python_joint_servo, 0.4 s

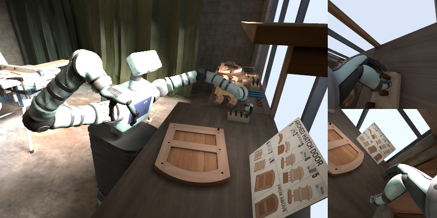R joints 127 115 -61 106 154 -116 51, 401 -385 346, 0 0 -100, 96 29 0, 59, tips 12 3 104, 18 75 105, 3 75 105. L joints 112 77 -113 67 98 -72 101, 656 532 53, 0 1 -100, -50 -86 -1, 26, tips 12 -20 104, 20 -59 106, 5 -59 105. Torso joints 129. Base. Camera 805 -761 641, -49 76 -43, 83 55 1
right.servo_j([2.216, 2.007, -1.070, 1.853, 2.690, -2.033, 0.896])
right.gripper.move(0.059)
right.move_thumb(0.012, 0.003, 0.104)
right.move_index(0.018, 0.075, 0.105)
right.move_middle(0.003, 0.075, 0.105)
left.servo_j([1.962, 1.345, -1.979, 1.167, 1.719, -1.263, 1.756])
left.gripper.move(0.026)
left.move_thumb(0.012, -0.020, 0.104)
left.move_index(0.020, -0.059, 0.106)
left.move_middle(0.005, -0.059, 0.105)
torso.move(0.129)
base.move(0.000, 0.000, 0.000)

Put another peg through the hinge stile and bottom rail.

right.gripper.move(0.058)
right.move_thumb(0.013, 0.003, 0.104)
left.servo_j([1.959, 1.345, -1.979, 1.169, 1.716, -1.259, 1.758])
left.gripper.move(0.015)
left.move_thumb(0.012, -0.025, 0.104)
left.move_index(0.020, -0.051, 0.106)
left.move_middle(0.005, -0.055, 0.105)
